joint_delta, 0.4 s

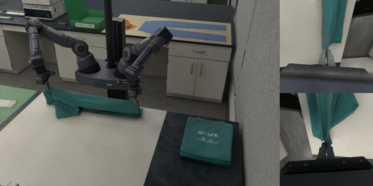R joints 51 41 57 105 -54 77 -60, 394 -297 159, -22 0 -98, 98 0 -22, 4. L joints 48 37 48 103 -49 74 -66, 396 314 160, -22 1 -98, -98 0 22, 4. Torso joints 572. Base. Camera 1791 718 1128, -82 -22 -53, -26 97 0

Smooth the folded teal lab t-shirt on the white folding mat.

R415629437354465570482498 L419634438353471570487496 B500500500
